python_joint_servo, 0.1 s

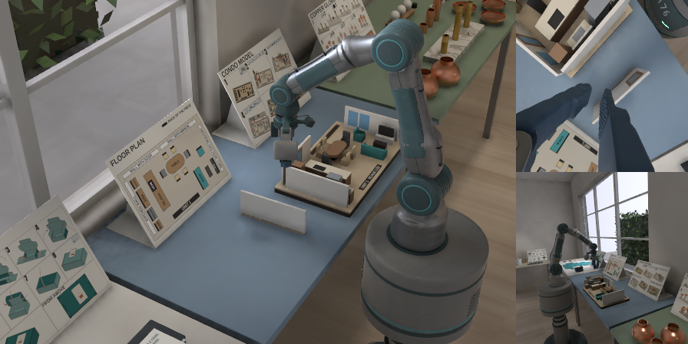R joints 0 11 119 -1 50 -28, 461 -3 192, 0 -2 -100, -48 88 -1, 19. Torso joints 118. Base. Camera -412 1600 1463, 42 -69 -58, -86 -51 -1
arm.servo_j([-0.002, 0.200, 2.078, -0.020, 0.866, -0.488])
arm.gripper.move(0.019)
torso.move(0.118)
base.move(0.000, 0.000, 0.000)

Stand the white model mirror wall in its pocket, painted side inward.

arm.servo_j([-0.119, 0.215, 2.146, -0.003, 0.783, -0.121])
